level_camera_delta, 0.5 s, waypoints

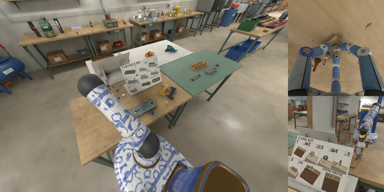R -294 726 515, -1 100 0, -69 0 -72, 24, tips 0 -20 146, 17 10 147, -17 10 146. Base. Camera 761, 0 76 65, 100 0 0

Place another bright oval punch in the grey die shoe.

R500500500500500500487t500507500i493496500m505497500
